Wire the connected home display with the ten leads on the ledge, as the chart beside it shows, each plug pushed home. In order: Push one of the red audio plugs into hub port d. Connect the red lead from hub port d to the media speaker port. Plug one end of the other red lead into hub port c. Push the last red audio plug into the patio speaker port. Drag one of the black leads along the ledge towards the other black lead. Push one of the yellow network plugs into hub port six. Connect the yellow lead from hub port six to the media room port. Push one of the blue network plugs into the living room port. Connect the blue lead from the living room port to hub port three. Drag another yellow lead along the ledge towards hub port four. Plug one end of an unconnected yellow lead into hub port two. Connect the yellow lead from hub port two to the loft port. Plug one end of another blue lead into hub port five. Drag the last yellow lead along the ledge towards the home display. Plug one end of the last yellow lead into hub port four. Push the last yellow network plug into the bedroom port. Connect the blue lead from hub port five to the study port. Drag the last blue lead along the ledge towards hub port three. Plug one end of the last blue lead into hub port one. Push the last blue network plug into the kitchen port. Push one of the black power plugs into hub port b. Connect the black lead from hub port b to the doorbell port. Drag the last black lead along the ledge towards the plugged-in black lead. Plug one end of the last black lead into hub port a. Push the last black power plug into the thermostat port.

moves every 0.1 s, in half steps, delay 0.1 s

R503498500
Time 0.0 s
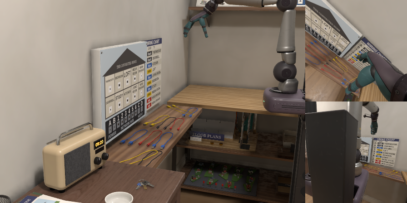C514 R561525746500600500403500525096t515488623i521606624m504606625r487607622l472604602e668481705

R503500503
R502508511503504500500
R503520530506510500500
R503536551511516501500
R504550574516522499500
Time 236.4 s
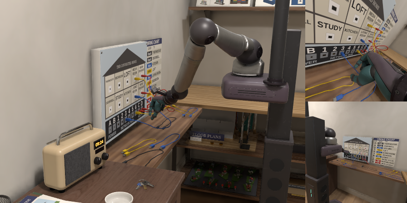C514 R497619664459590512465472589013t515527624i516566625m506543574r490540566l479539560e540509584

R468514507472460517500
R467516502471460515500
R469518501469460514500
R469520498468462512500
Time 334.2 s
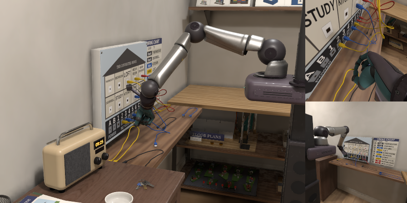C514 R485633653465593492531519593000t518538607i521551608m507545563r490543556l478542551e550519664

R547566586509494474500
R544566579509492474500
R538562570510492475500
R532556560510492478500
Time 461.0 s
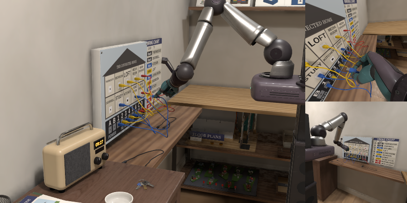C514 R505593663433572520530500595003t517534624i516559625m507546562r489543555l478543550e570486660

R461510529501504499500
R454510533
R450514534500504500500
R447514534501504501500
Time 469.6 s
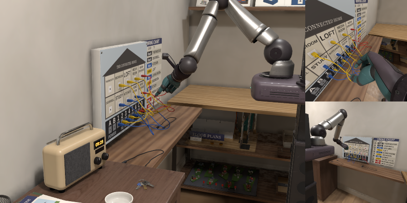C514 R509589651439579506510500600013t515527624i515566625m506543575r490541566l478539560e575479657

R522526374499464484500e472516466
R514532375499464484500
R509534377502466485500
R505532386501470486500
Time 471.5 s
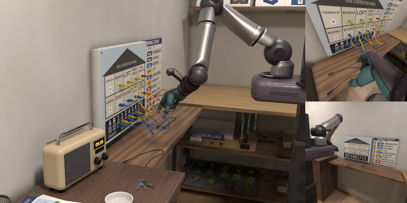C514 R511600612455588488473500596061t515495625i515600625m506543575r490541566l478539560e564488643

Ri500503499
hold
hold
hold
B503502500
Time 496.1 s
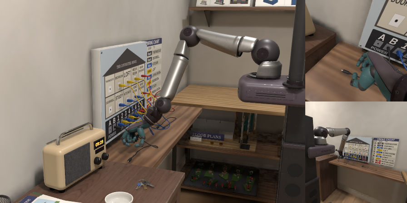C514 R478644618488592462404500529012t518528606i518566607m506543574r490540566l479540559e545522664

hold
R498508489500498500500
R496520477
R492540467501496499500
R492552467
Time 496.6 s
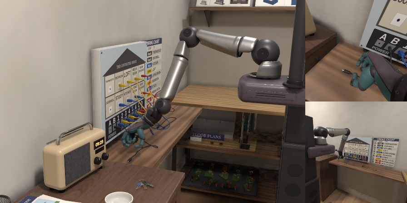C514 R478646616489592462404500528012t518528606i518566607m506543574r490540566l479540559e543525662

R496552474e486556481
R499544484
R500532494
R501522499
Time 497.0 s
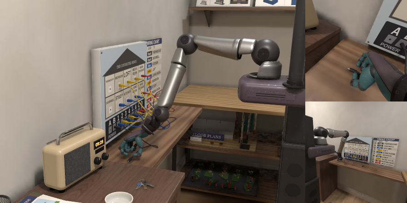C514 R477654612490592463404500527012t518528606i518566607m506543574r490540566l479540559e541533659

R503516500
hold
R501504501
hold
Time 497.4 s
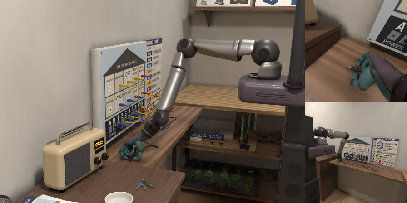C514 R477657612490592463404500527012t518528606i518566607m506543574r490540566l479540559e541535659

hold
hold
R503500500
R503502500
hold
Rt499499501
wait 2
Rt500504501i500496501
hold
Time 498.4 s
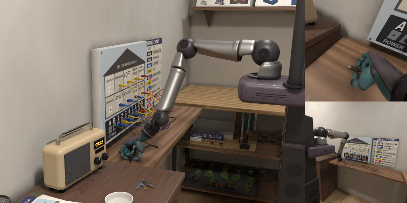C514 R477657612490592463404500527012t518528606i518566607m506543574r490540566l479540559e541535659

R503500500i500495500
Rt499503500i500495500
Ri500495500
Rt499498500i500495500
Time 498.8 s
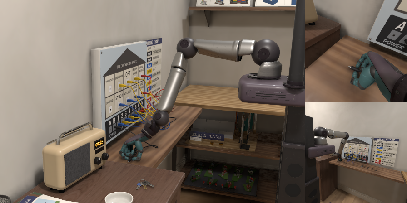C514 R477657612490592463404500527004t518532606i518560608m506543574r490540566l479540559e541535659

Rt500496500i501495500
Ri501495500
Rt500498500i501495500
Ri500497500
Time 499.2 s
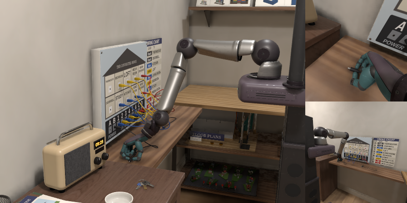C514 R476657612490592463404500527005t518529606i519554608m506543574r490540566l479540559e541535659

R503502500t500503499i500499498r500500499
Rt500506498i500498497m500500497r500500497l500500498
Rt500507498i501496497
Rt500504499m500500497r500500497l501500497
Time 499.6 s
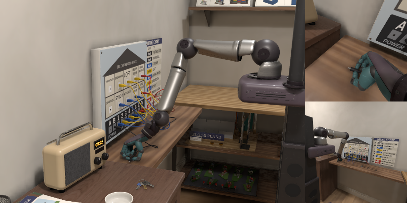C514 R477657612490592463404500527001t518533605i519555607m506543572r490540564l479540558e541536659

Rt500504499i501494498m500500497r500500497
R500500500m500500497r500500497l501501498
Rm500500497r500500497l500500498
hold
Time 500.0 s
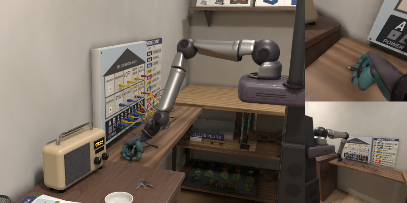C514 R477657612490592463404500527001t519534606i519555608m506543568r490540560l479540554e541535659

Rt499503498m500500497r500501497l500500498
hold
R501498501t500505497i502491496m500500497l500501498
R501492501t500511493i503486491m500501499r500502499
R501484501500502500500t501517489i504481486m500501499l500501499
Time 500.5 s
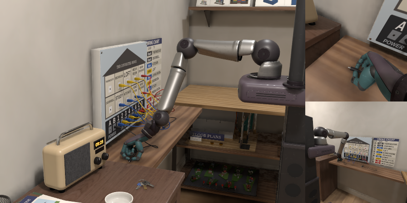C514 R477657612490592463404500527001t518534606i520555608m506544564r490541558l478541552e541535659

R500472503500506500500t501516490i503482487m500501499r499501499l500501499
R500460506500510500500t501511494i503486491m500501498r499501498l500501499
R500454508500516500500t500506496i502490494m500501498l500501499
R501452513500522500500r500501499
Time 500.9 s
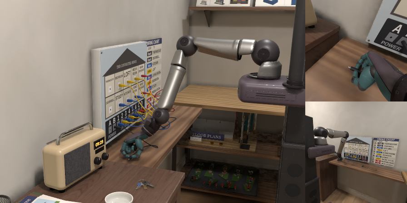C514 R476653612488592463405500531001t518534606i519555608m506545563r490542556l478542551e540529658

R499454517500530500500
R497454521500536500500
R497456521500540500500
R497456524500544500500t500508495i502488493
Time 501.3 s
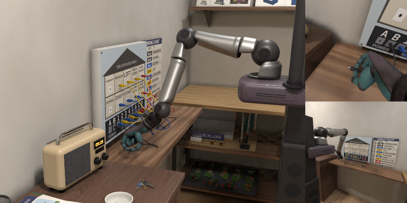C514 R476645615482592465412501547001t518534606i519555608m506545562r490543556l478542551e540521653

R497456524500546500500t500507495i502489493
R497456524500546500500t500509494i502487492e499462466
R497458524500546500500t500511493i503485490
R497458524500548500500t500510494i503486491
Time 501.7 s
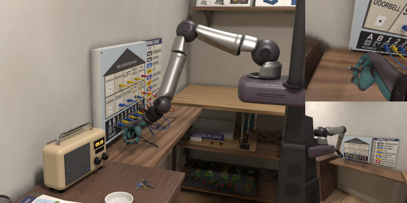C514 R474638619473592471427501568001t518534606i519555608m506545562r490543556l478542551e539514647

R496458522500548500500t500511493
R497458521501548499500t501513492i503484489
R496456522501546499500t501515490i504482487
R497456524501546499500t501517489i504481486
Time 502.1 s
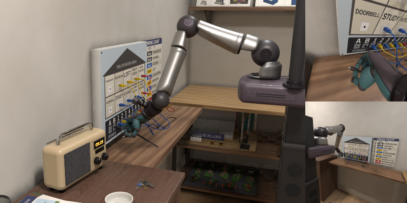C514 R473631623467592479449501586001t518534606i519555608m506545562r490543556l478542551e540509642

R497456524501546501500
R496458522500548500500t501515490i504482487
R496458522500548500500t500511494i503486491r500501499
R496458522500548500500t500506496i502490494m500500499l500500499
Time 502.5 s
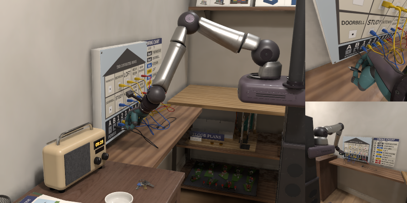C514 R472623628462592491477500597001t518534606i519555608m506545562r490543556l478542551e540506640

R496458522501546501500
R496458522500546503500m500500501
R494458524500546503500m500500501r500500501l501500501
R493460525500546503500
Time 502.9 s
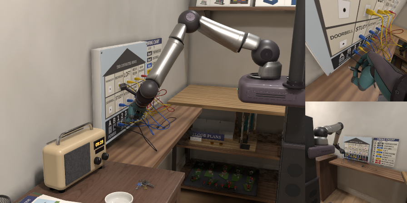C514 R471616632460591501504500600001t518534606i519555608m506545562r490544555l478542550e540505639

R487462525500544503500
R482466524500538503500
R473472524500532503500
R466478525501526501500
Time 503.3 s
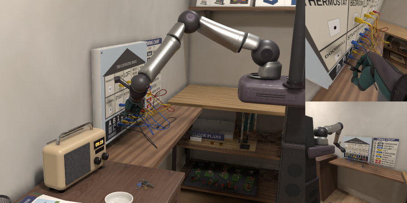C514 R468611636459591510525501597001t518534606i519555608m506545562r490544556l478542551e540506638

R463484522501516501500
R466490516501510501500
R480494510
hold
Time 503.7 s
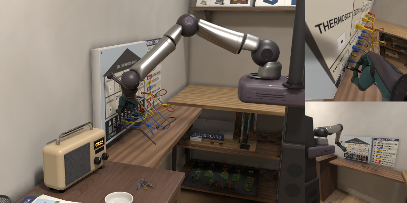C514 R462609639460591514535500594001t518534606i519555608m506545562r490544556l478542551e538510637

hold
hold
hold
hold
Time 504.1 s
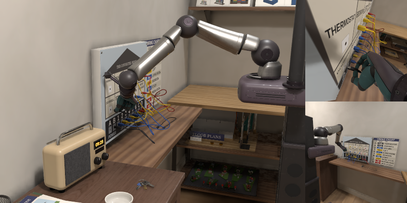C514 R461609640460590515535500594001t518534606i519555608m506545562r490544556l478542551e538510637

hold
R497502503501504504500
R490506504501508507500
R487504503502508506500
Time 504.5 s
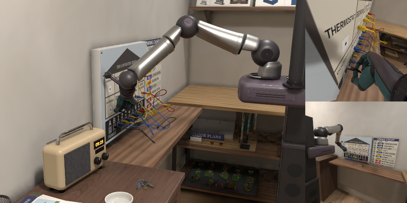C514 R461609640459590516537500593001t518534606i519555608m506545562r490544556l478542551e537511636

R488500505501506504500
R491496505
R494496505
R493494504500500500500
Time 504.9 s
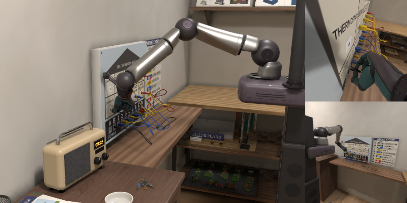C514 R459609641458589518539500592001t518534606i519555608m506545562r490544556l478542551e537513635

R493492504501500499500
Rt500508495i502488493
Rt501510494i503486491
R497496503t501512492i503484489
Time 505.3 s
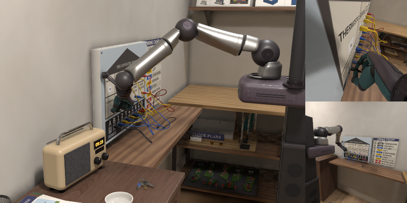C514 R458609641459589518539499592001t517534606i519555608m506545562r490544556l478542551e537514635

Rt501514491i503483488
Rt502516490i504481486
hold
Rt502516489
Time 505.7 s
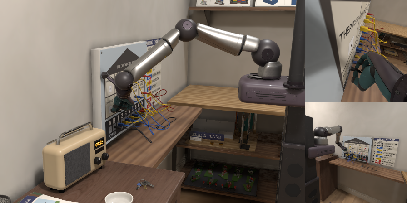C514 R458609641459589518539499592001t517534606i519555608m506545562r490544556l478542551e537514635

hold
R497496503500500503500
R493496504501500504500
R490494506502500506500
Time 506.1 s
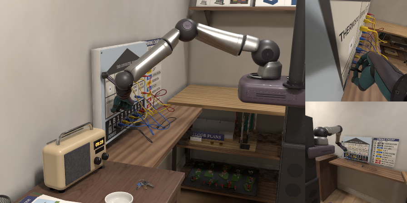C514 R458609641458589518539500592001t517535606i519555608m506545562r490544556l478542551e536514635

R487494506502500506500
R487494506502498506500
R484494506504498507500
R483492507
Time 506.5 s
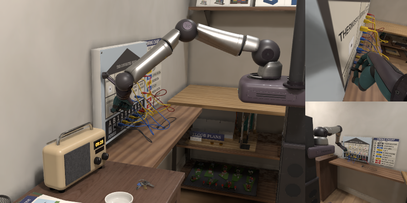C514 R457609641456587520539499592000t516535606i519555608m506545562r490544556l478542551e536514634

R481492509504500507500
R480492510
hold
R487494506500500503500
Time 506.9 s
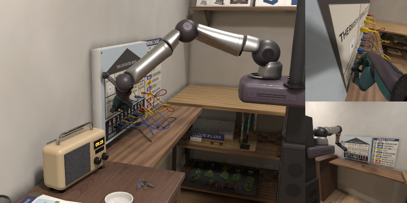C514 R455608642453586521539498592000t515536605i519556608m506545562r490544556l478542551e536515633

hold
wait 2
R497494503
R504494502t504512493i503484490
Rt501504498i501494497
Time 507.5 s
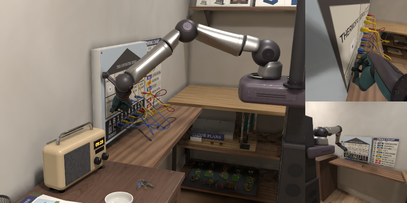C514 R455608642453585521539499592000t515535605i519556608m506545562r490544556l478542551e536514633

Rt500499500i500501500
R503496503t500496501i500503500
Rt500495501i500504500
Rt501492500i499508499m500499505r500498503l501498502
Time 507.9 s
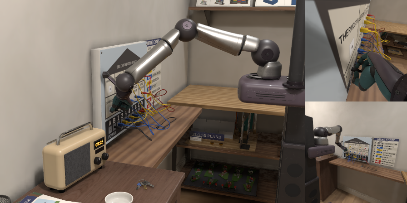C514 R455608642452585521539499592005t515532606i519559609m506545562r490544556l478542551e536514634

Rt502496500m500499506r500499503l501497504
Rt502500500i499504499m500500506r500499505l500499504
Rm500500506r500499503l500499503
Ri500499500m500499505r500497504
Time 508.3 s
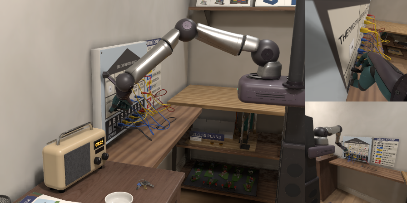C514 R456608642452585521539499592011t517529606i518565608m506545570r490542561l478540555e536514634

Rm500499504r500498504l500500502
Rl500500502
Rr500500502
Rm500500501r500500502l500500502
hold
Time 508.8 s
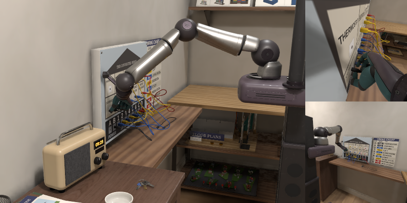C514 R456608642452585521539499592009t517530606i518565608m506543574r490540566l478540559e536514634

R507492499
R513484497
R522470494500498500500l501499501
R529456490
R539436487499494499500i500499500
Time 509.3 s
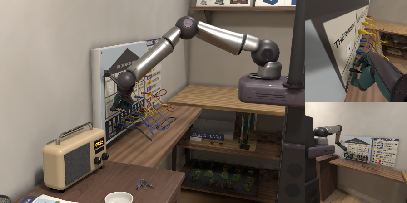C514 R458604641452585521538499592009t517530606i518565608m506543574r490540566l479539560e538509634

R550420485499490496500
R562404488498486494500t501502499i500498499r500501499
R572392497498482491500t501501500i500499500
R581390513496478490500t500501500i500498500
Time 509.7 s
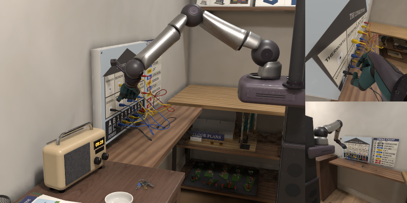C514 R469587638454587516530499595008t518531606i518563608m506543574r490541566l479539560e546493638

R589394536498476489500t500503499i500497499m500500498r500500499l500501498
R593408559499478487500t500501500i500499500m499500500r500500501l500501500
R593424580501480486500i500501500m500500501
R591440596501482486500t500499501l500499501
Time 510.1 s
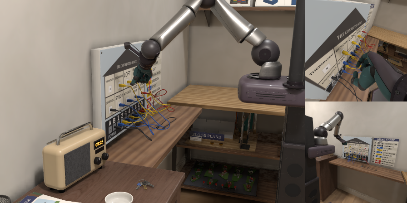C514 R482574646457590510519498598006t518532606i518562607m506543574r490540566l479540559e562475645

R586456608502482487500
R584468615502484487500
R581478621503484489500
R576486625503486489500e583464530
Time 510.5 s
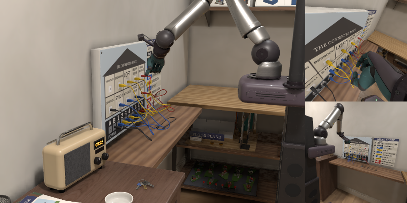C514 R496568664463593507508496600007t518531607i518563608m507543574r490540566l479539560e580464651

R573492628503486489500
R569498629503484489500
R566502631503484489500
R563508631502482487500
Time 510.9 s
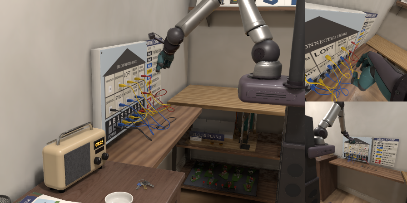C514 R508567685469595505499494600007t518531607i518563608m507543575r490540566l479539560e592460655

R562512632502482487500
R557518634501482489500
R555522634502482490500
R552528633502480487500
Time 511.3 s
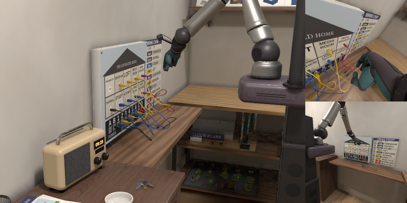C514 R518570707475597503488494599007t518531607i518563608m507543575r490540566l479539560e598461661

R549532633502480487500e522530564
R545538632502478487500
R541544630502478487500
R536552628504478486500
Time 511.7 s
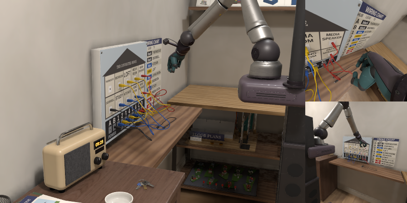C514 R526577729483598501475495597007t518531607i518563608m507543575r490540566l479539560e601467672

R534560625504478486500
R528568622504478486500
R523576616505478488500
R518586610506480486500
